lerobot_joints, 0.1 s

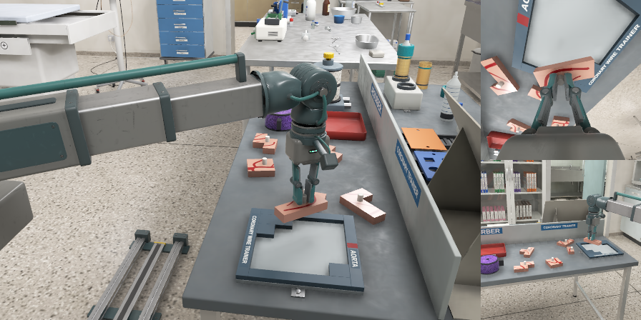R joints -27 94 113 137 0 -94 91, 682 320 94, 0 0 -100, -90 -44 0, 12. Torso joints 585. Base. Camera 666 -429 537, -13 89 -44, 99 15 -1
{"j1.pos": -26.8, "j2.pos": 93.8, "j3.pos": 113.5, "j4.pos": 136.8, "j5.pos": 0.2, "j6.pos": -93.8, "j7.pos": 90.7, "grip.pos": 13, "t1.pos": 584.7, "forward.pos": 0.0, "left.pos": 0.0, "turn_left.pos": 0.0}

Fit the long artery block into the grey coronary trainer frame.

{"j1.pos": -20.6, "j2.pos": 94.0, "j3.pos": 99.2, "j4.pos": 122.0, "j5.pos": 0.2, "j6.pos": -93.9, "j7.pos": 108.5, "grip.pos": 0, "t1.pos": 584.7, "forward.pos": 0.0, "left.pos": -0.2, "turn_left.pos": 0.0}
